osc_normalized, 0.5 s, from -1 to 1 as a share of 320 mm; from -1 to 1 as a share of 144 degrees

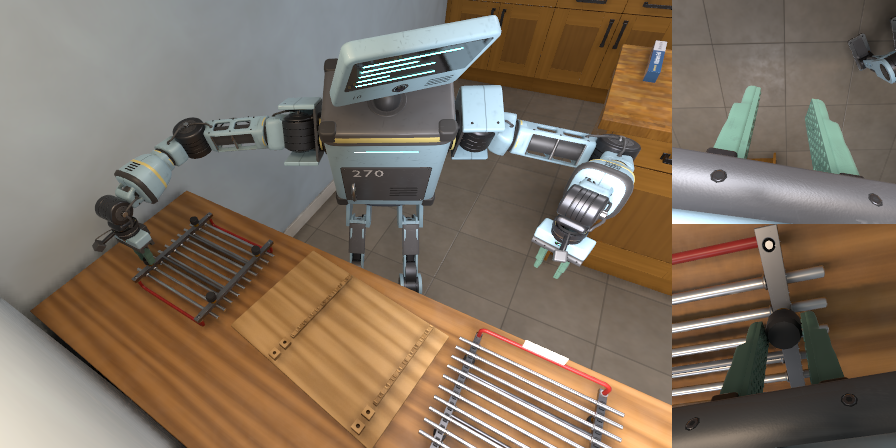R 326 -735 887, 0 -1 -100, -40 -91 0, 28. L 396 398 985, -1 -1 -100, -66 -75 1, 38. Base. Camera 1006 -7 1754, -69 -12 -71, -10 99 -8

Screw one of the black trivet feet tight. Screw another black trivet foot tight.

[-0.002, 0.002, 0.040, 0.003, 0.002, 0.000, 0.31, 0.009, -0.041, -0.006, 0.000, 0.000, 0.031, 0.31, 0.000, 0.000, 0.000]
